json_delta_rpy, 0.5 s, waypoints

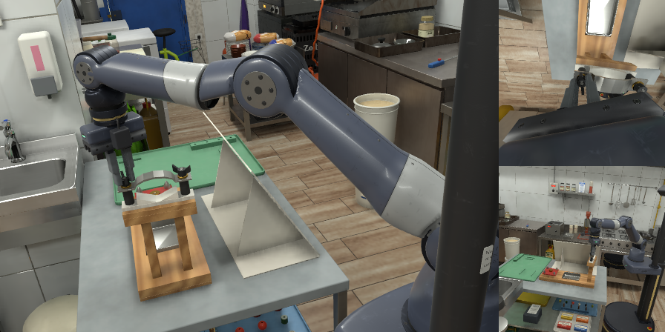R 554 396 1145, 0 0 -100, 19 -98 0, 16. Base. Camera -334 509 1556, 82 -36 -43, -44 -89 -8

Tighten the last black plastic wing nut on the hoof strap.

{"arm": {"position": {"x": 0.5, "y": -0.5, "z": -0.1}, "rotation": {"roll": -0.2, "pitch": 0.1, "yaw": -3.9}, "grip": 0.00}, "base": {"forward": 0.0, "left": 0.1, "turn_left": 0.0}}
